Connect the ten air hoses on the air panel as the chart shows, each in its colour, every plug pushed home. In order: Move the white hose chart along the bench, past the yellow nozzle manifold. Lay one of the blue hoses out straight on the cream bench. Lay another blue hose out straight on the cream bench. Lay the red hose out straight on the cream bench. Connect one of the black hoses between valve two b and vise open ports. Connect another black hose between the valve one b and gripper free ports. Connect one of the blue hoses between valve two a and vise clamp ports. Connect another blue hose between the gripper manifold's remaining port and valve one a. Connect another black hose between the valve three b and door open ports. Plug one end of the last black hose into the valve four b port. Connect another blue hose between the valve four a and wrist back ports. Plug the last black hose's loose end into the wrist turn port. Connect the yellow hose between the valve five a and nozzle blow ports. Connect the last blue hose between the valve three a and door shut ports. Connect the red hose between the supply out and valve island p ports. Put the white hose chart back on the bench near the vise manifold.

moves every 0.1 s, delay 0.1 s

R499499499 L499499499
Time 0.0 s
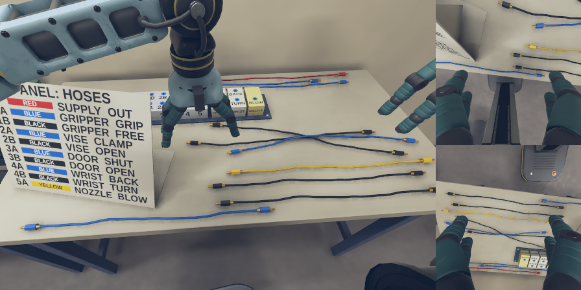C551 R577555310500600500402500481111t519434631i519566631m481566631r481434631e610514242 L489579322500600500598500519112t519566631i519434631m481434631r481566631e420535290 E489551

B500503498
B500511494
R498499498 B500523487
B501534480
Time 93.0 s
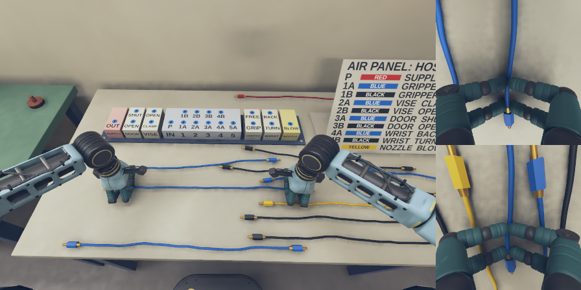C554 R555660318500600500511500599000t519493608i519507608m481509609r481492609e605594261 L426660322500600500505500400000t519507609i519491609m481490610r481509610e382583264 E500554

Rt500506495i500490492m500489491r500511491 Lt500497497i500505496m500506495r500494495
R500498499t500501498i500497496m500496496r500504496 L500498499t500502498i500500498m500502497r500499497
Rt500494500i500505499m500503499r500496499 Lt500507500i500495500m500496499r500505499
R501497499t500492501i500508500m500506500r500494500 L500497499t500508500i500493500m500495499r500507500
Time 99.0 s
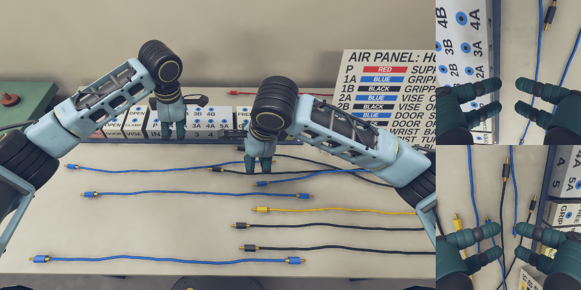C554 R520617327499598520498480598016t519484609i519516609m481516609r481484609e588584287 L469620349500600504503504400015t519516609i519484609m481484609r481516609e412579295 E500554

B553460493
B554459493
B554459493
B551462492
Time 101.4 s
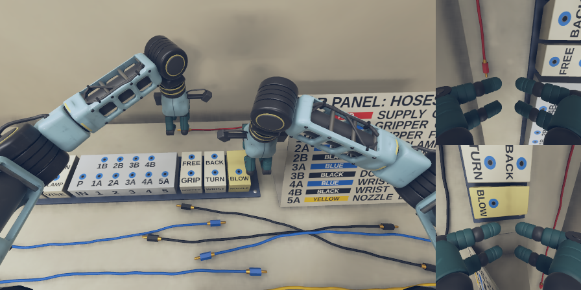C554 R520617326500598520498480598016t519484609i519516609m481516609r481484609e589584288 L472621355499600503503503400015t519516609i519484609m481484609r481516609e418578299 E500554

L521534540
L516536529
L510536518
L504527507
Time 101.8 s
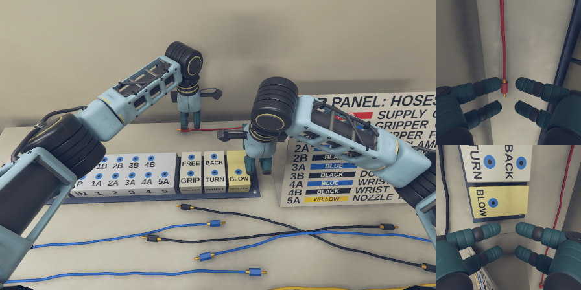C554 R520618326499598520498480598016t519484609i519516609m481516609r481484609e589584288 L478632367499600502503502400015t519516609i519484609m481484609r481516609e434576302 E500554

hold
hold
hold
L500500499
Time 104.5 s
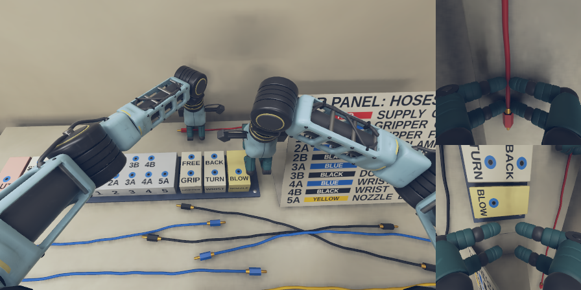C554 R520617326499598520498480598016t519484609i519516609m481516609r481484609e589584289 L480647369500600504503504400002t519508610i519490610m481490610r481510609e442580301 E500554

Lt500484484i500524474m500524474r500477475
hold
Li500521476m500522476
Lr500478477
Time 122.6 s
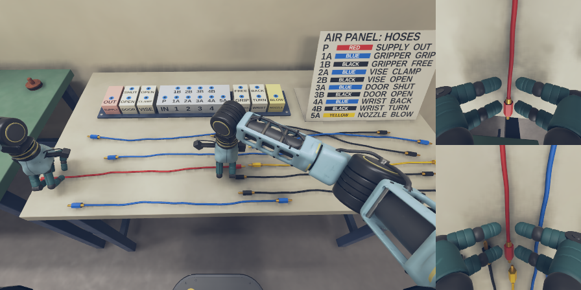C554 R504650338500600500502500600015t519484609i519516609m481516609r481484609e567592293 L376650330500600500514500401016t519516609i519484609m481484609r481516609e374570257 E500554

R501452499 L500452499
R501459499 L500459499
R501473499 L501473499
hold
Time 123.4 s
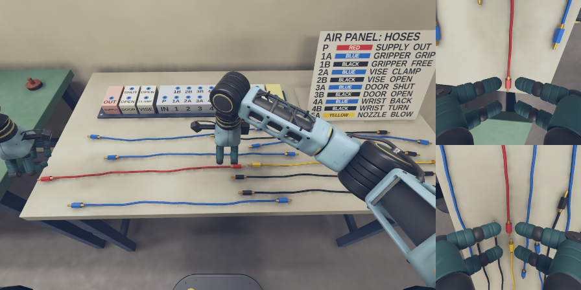C554 R504632338500600500502500600015t519484609i519516609m481516609r481485609e568587296 L375632330500600500514500401015t519515609i519484609m481484609r481516609e372563254 E500554

hold
hold
R501500500
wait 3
R517493497500499500500m500501500r500499500 L515493498500501500500
R534488495 L531488496500502500500t500498499i500503499m500503499r500497499
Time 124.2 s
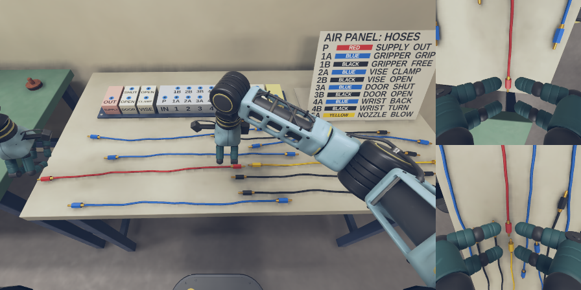C554 R504632338500600500502500600015t519484609i519516609m481516609r481485609e568587296 L375632330500600500514500401015t519515609i519484609m481484609r481516609e372563254 E500554

R553488493e545496489 L548488495501503500500t500499500i500501500m500501500r500499500
R564494492500499500500e552496483 L558492494m500501500r500499500
R570499491e555495478 L563497493500502500500
R571502491 L564500493500502499500e505509513
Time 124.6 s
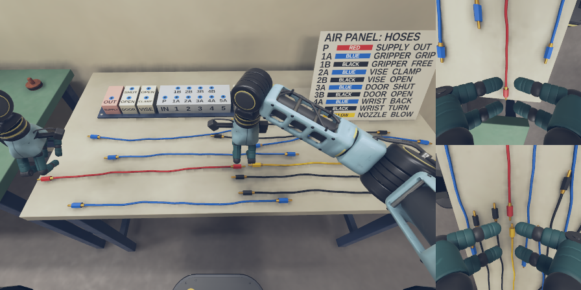C554 R517629337499600501501499600015t519484609i519516609m481516609r481484609e580586293 L387629329499600501511501401012t519514609i519486609m481485609r481515609e372563254 E500554

R571502491 L565502494500502499500
R572503491 L565502494
R573503490 L566503493
R573503490 L566503493500501499500
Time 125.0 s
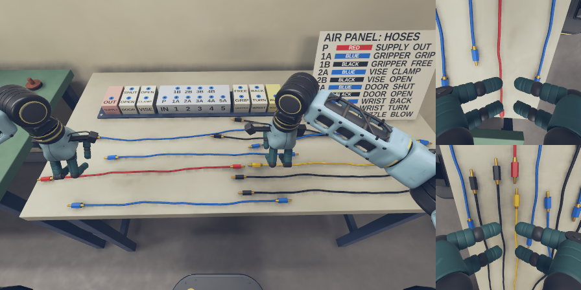C554 R540630334499600501501499600015t519484609i519516609m481516609r481484609e597584283 L408630327500600501509501400013t519514609i519486609m481485609r481515609e374566258 E500554

R572503490 L566503493500502500500
R572503491 L566502493
R571504491 L567503493
R571504491 L568504493500501499500e530524534
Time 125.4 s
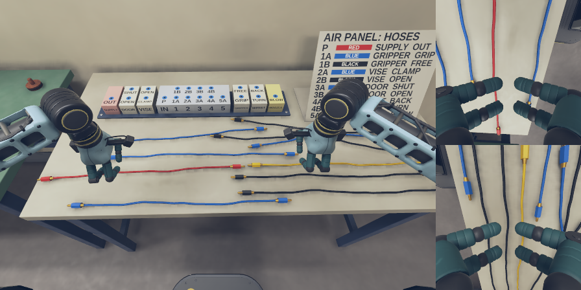C554 R563631331499600500500500600015t519484609i519516609m481516609r481484609e610579270 L429631325499600500508501400013t519514609i519486609m481485609r481515609e379574267 E500554

R571505490500499499500 L569504493500501499500
R570505490 L569504493
R570505490 L570505493
R569505490 L570506493500501499500
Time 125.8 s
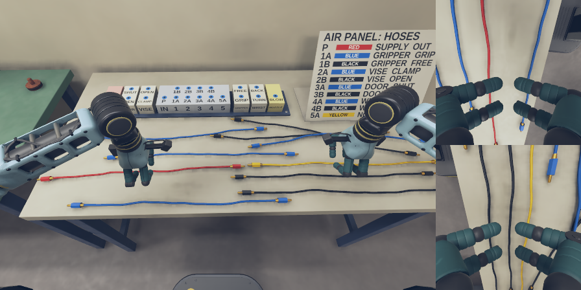C554 R585632328500600500500500600015t519484609i519516609m481517609r481484609e618571259 L451632323500600500507500400013t519514609i519486609m481485609r481515609e389582278 E500554

R569505490 L571506493500502499500
R568505490 L570506493
R566506490 L570506492
R565506490 L570506492501501500500
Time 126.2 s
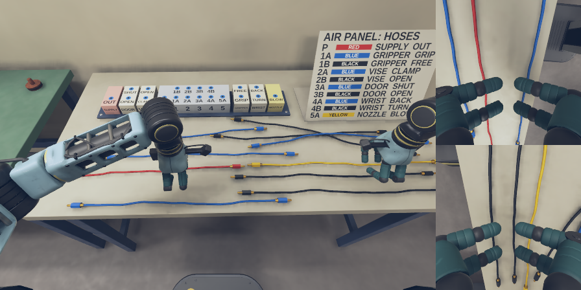C554 R608635325499600500499500600015t519484609i519516609m481517609r481484609e622564251 L474634321500600500506500400013t519514609i519485609m481485609r481515609e406589287 E500554

R564507489 L570507493e560506518
R564507489 L570507493501501499500e561503515
R563508489 L569508493501502499500e562500511
R563508490 L569508492e563499506
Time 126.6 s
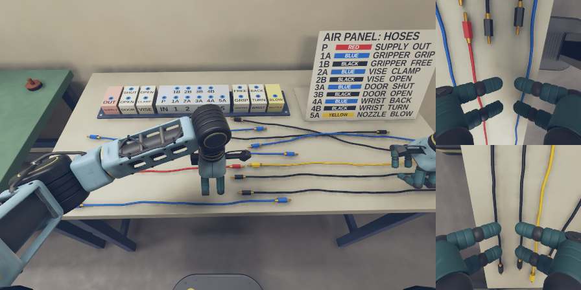C554 R629637321499600500499500600015t519484609i519516609m481517609r481484609e623561248 L496637318499600500505500400013t519514609i519485609m481485609r481515609e425592294 E500554

R562508490 L569509493501502499500
R560510490 L567511493
R548518492 L554519495500502499500
R534525494500499499500 L538525495
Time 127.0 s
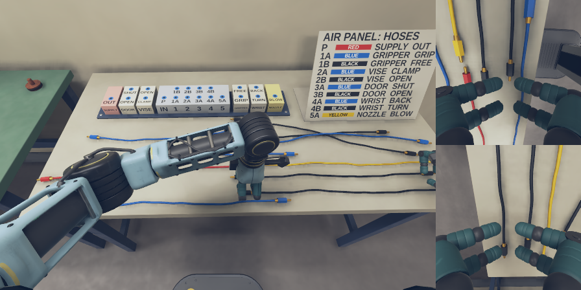C554 R649640318499600500499500600015t519484609i519516609m481517609r481484609e622563250 L519640316499600500503500400013t519514609i519485609m481485609r481515609e446591295 E500554

R517522496 L519521497
L507513498501501498500
hold
hold
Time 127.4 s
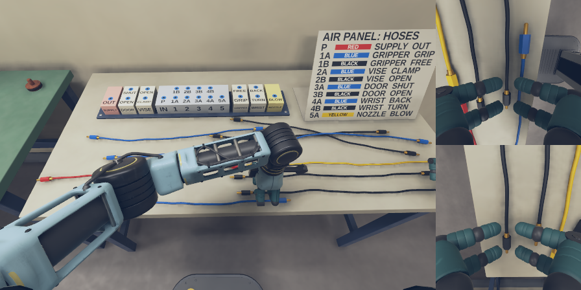C554 R658647317499600500499500600015t519484609i519516609m481517609r481484609e619569254 L529646315499600499501499400013t519514609i519485609m481485609r481515609e455591292 E500554

hold
hold
hold
hold
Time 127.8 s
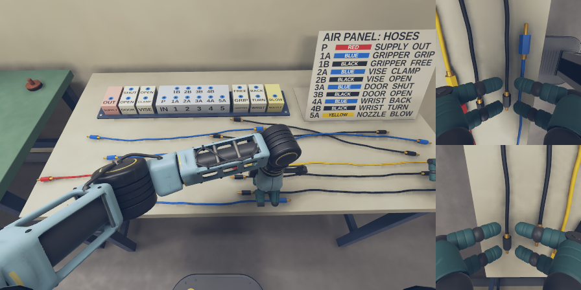C554 R658647317500600500499500600015t519484609i519516609m481517609r481484609e619569254 L529647315500600500501500400013t519514609i519485609m481485609r481515609e455591292 E500554

R497498500 L497500500
hold
hold
R498499499
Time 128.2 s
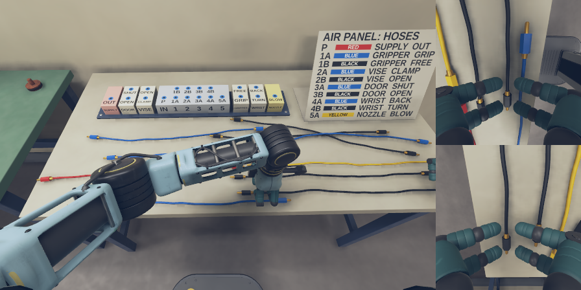C554 R658647317500600500499500600015t519484609i519516609m481517609r481484609e619569254 L528647315500600500501500400013t519514609i519485609m481485609r481515609e455592292 E500554

hold
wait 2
R497506497500501500500 L499508500
R495514495500502500500 L498516500500501500500
R495521495 L498522500
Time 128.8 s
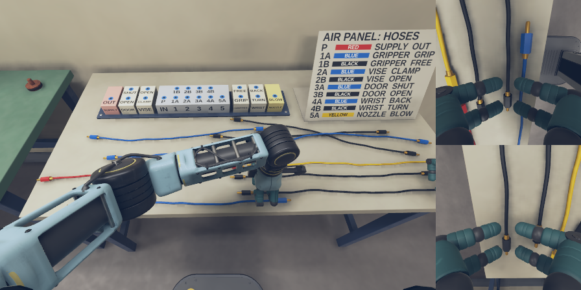C554 R658648317500600500499500600015t519484609i519516609m481517609r481484609e619569254 L528648316500600500501500400013t519514609i519485609m481485609r481515609e455592292 E500554

R496522497 L498523499
R498519498 L499519499
R499513499 L499515499
R499508498
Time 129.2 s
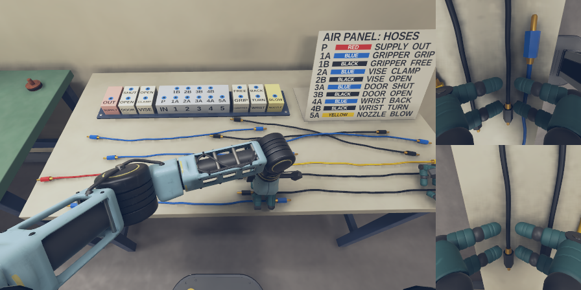C554 R657655316499600500500500600015t519484609i519516609m481517609r481484609e618572255 L528655316500600500500500400013t519514609i519485609m481485609r481515609e456594290 E500554

hold
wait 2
Ri500501500
Lt500501500
Rt500505500i500495500m500495500r500504500 Lt500495500i500505500m500505500r500495500
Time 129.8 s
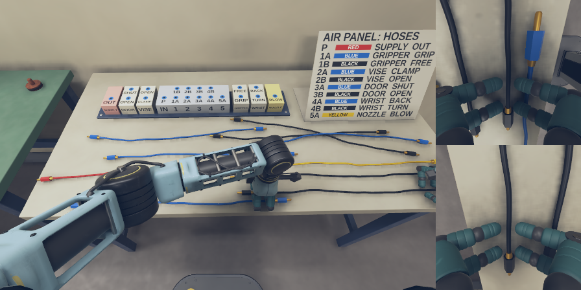C554 R657657316500600500500500600015t519484609i519516609m481516609r481484609e618574256 L528657316500600500500500400012t519514609i519486609m481485609r481514609e456594290 E500554

Ri500495500
Rr500504500 Li500505500
Rt500505501i500496501m500496501r500504501 Lt500495500i500505500m500505500r500495500
Ri500496501m500496501r500504501 Lt500495500i500505500m500499500r500501500
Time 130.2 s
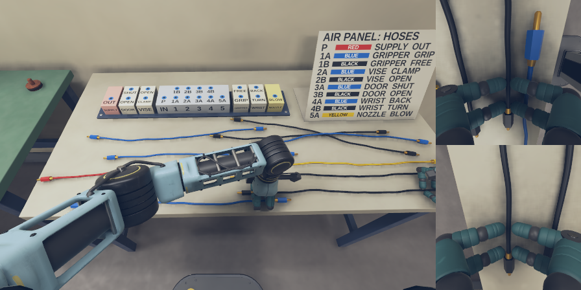C554 R657657316500600500500500600006t519489609i519511608m481512608r481488608e618574256 L528657316500600500500500400003t519509609i519490609m481489609r481511609e456594290 E500554

Rt500505501i500495501m500496501r500504501 Lt500495500i500505500m500499500r500501500
Rt500505500i500495500m500501500r500499500 Lt500496497i500506496m500506496r500494496
Rt500501499i500499499m500499499r500501499 Lt500490490i500515486m500517487r500483487
Rt500508493i500488491m500488491r500512491 Lt500485484i500522476m500523478r500477478
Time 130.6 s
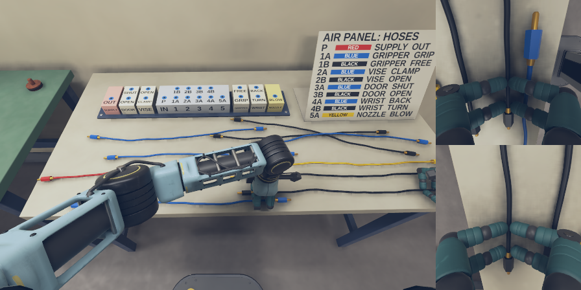C554 R657656316500600500500500600001t519492611i519509611m481511610r481489610e618573256 L528657316500600500500500400000t519507610i519491610m481490609r481510609e457594290 E500554

Rt500513487i500480481m500480482r500520482 Lt500484483i500523474m500523475r500477475
Rt500517483i500476473m500476474r500524474 Lt500485485i500522476m500523476r500478476
Ri500477475m500477475r500523475 L499500499r500478476
Lm500522476
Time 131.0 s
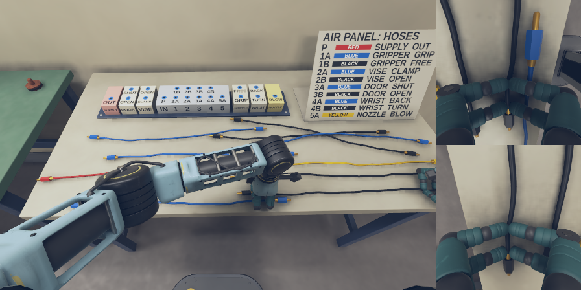C554 R657657316500600500500500600000t519493608i519507608m481509608r481491608e618574256 L528657316500600500500500400000t519507608i519493608m481492608r481508608e456594290 E500554

hold
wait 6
R499497499 L499498499
R499492499 L499493499
R498480499t500515486i500479478m500478478r500522478 L499481499
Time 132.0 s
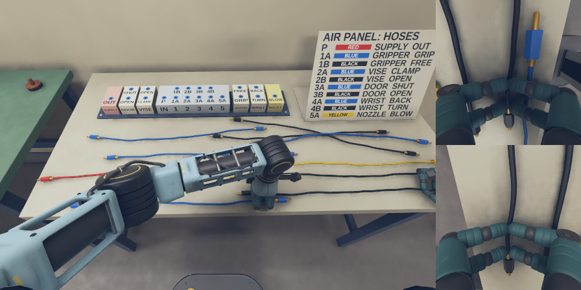C554 R657657316500600500500500600000t519494608i519507608m481508609r481491608e618573256 L528657316500600500500500400000t519507608i519493608m481492608r481508608e456594290 E500554

R498464499t500513489i500482482m500481482r500519482 L500465499t500487488i500519481m500520480r500480480e498488510
R497451499t500510492i500485487m500484487r500516487 L500452499t500489491i500516486m500517485r500483485
R498443498i500486488m500485488r500515488 L500445499t500492493i500513490m500513489r500487489
R498451498t500511491i500484486m500483485r500517485 L500452499t500490492i500515488m500515487r500485487
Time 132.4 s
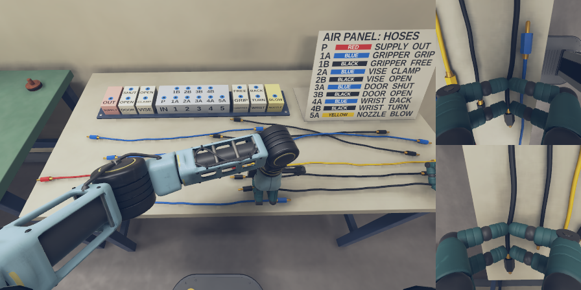C554 R656646316500600500500500600000t519493609i519507609m481509609r481491609e620568253 L528646316500600500500500400000t519507608i519493608m481491609r481509609e455592292 E500554

R498467498500500500500t500513489i500482483m500481482r500519482 L500469499t500489490i500517485m500518484r500482484
Rt500514487i500480480m500479479r500521479 L500485499t500487488i500519482m500520481r500481481
Rt500515485i500479477m500478476r500522476 Lt500486487i500520479m500521479r500479479
Rt500513488i500481481m500480481r500520481 Lt500488489i500518483m500518483r500482483
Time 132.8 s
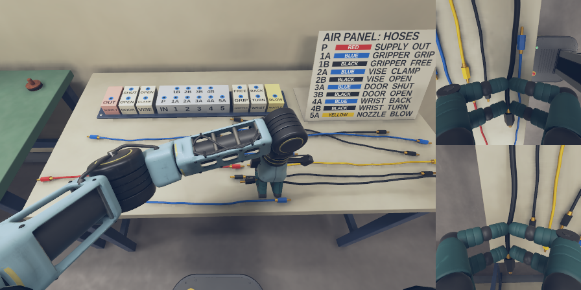C554 R656636316500600500500500600000t519493608i519507609m481509609r481491609e622562249 L529636316500600500500500400000t519507608i519493608m481492609r481508609e455588295 E500554

Rt500511491i500484486m500483485r500516485 Lt500491492i500514488m500515487r500485487
Rt500508494i500488491m500487490r500513490 Lt500493494i500511491m500512491r500488491
hold
R499499498r500513490
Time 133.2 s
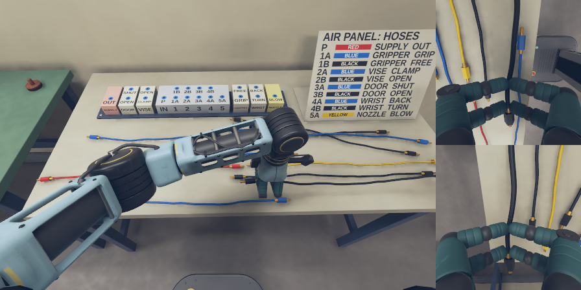C554 R656636316500600500500500600000t519493609i519508609m481509609r481491609e622562249 L529636316500600500500500400000t519507608i519493608m481491609r481509609e455588295 E500554

Ri500488490
R499499498
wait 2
B503501501
B512504505
B524508510
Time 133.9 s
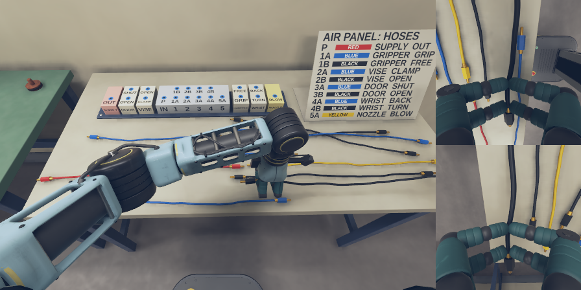C554 R656636316500600500500500600000t519493609i519508609m481509609r481491609e622562249 L529636316500600500500500400000t519507608i519493608m481491609r481509609e455588295 E500554

B536512515
B545516518
B551518521
B552519522
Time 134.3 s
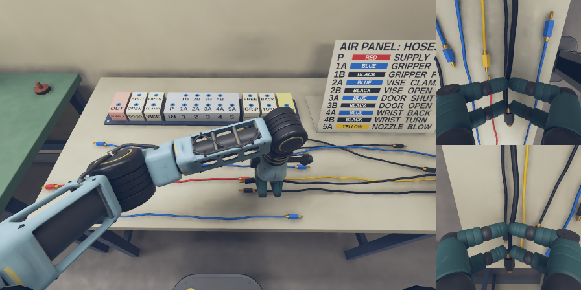C554 R656636316500600500500500600000t519493609i519508609m481509609r481491609e621562250 L528636316500600500500500400000t519507608i519493608m481491609r481509609e454588296 E500554

B550518521
B545516518
B537513515
B525509511
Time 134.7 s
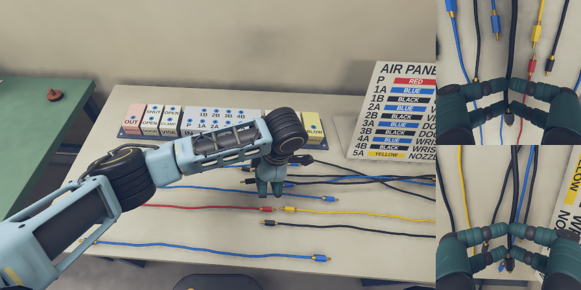C555 R656636315500600500500500600000t519493609i519508609m481509609r481491609e622562248 L529636315500600500500500400000t519507608i519493608m481491609r481509609e455588294 E500554

B512504505
hold
hold
hold
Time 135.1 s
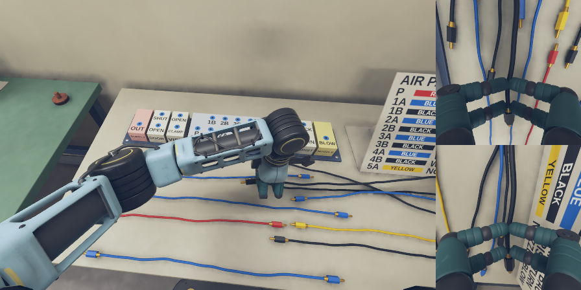C555 R657636315500600500500500600000t519493609i519508609m481509609r481491609e623562247 L529636315500600500500500400000t519507608i519493608m481491609r481509609e456588293 E500554

L497501502500500500500
L497501502
hold
hold
